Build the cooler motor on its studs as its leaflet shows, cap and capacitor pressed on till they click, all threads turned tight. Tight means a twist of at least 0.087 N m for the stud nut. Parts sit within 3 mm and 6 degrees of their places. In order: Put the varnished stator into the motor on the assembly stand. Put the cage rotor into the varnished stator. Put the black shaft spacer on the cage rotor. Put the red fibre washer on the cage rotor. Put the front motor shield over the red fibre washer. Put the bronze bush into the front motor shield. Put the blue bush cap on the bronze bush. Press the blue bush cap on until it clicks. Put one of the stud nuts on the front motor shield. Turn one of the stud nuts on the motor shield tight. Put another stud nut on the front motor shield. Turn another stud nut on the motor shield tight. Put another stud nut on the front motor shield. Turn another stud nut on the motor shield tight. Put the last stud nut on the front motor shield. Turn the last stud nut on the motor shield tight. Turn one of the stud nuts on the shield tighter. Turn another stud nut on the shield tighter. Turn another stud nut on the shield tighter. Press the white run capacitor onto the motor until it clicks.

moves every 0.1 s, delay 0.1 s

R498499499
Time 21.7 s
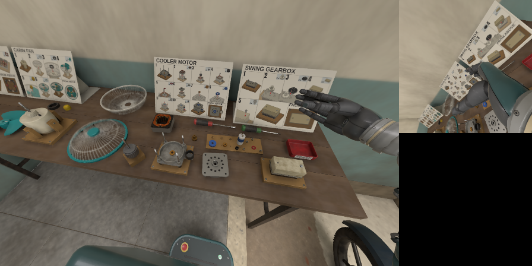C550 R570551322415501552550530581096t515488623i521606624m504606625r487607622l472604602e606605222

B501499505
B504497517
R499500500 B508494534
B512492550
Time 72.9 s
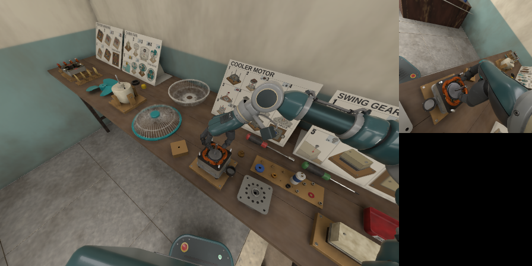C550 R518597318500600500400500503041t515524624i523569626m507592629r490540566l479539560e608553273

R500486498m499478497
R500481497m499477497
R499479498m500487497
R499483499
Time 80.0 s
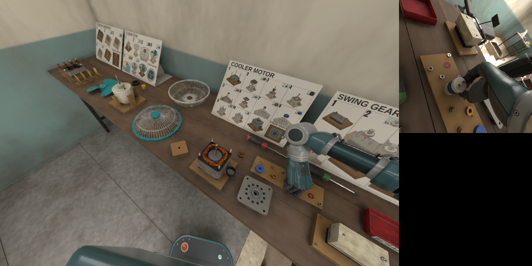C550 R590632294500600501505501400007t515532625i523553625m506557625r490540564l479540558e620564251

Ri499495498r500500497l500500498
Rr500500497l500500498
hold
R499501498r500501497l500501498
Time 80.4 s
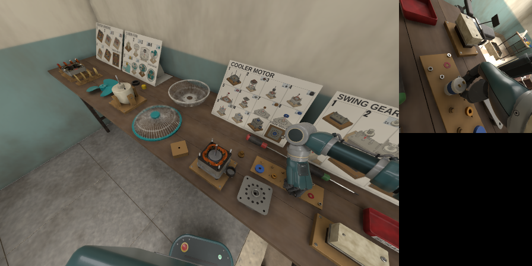C550 R590632294500600501505501400007t515533625i524552625m506556625r490540561l479540555e620564251

R499495498
R499485498499502500500
R498467499500507500500m500493497r500501498l500501498e504484495
R495455500502512499500e505478493
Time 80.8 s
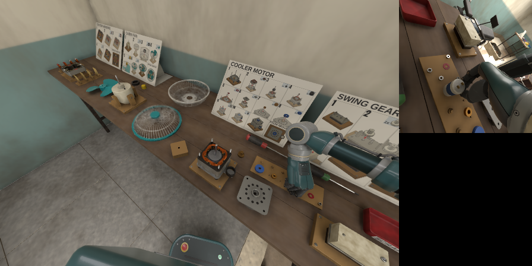C550 R590630294500600500504500400006t515533625i524552625m506557625r490541558l478541553e620563250

R485453503505516498500e504480494
R474457506509519498500r499501499e502484497
R465463508512521499500
R460469510513522499500
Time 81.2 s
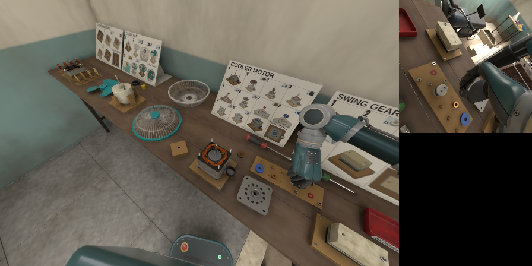C550 R584611296502600508482508402006t515533625i524552625m507557625r490542556l478542551e621554248

R456474511512522501500
R454477512510522504500
R453480513508523507500
R453483514506524509500
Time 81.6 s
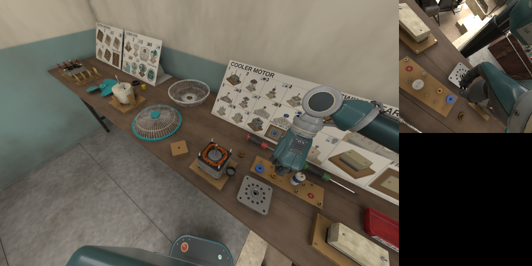C550 R567599301507597523452524416006t515533625i524552625m507557625r490542556l478542551e621551251

R452486514503524510500
R451487515501524511500
R451489516497524510500
R451490516493524509500
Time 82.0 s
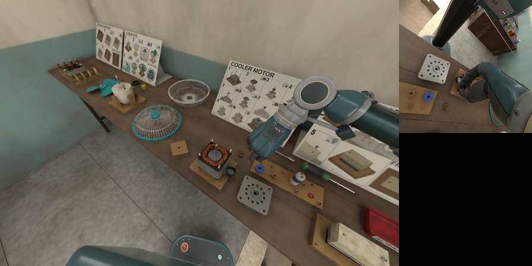C550 R547592308503596527423519439006t515533625i524552625m507557625r490542556l478542551e618551257

R450492518489525507500e483498531
R451494518486525505500
R458497515487521503500
R469500510489516501500
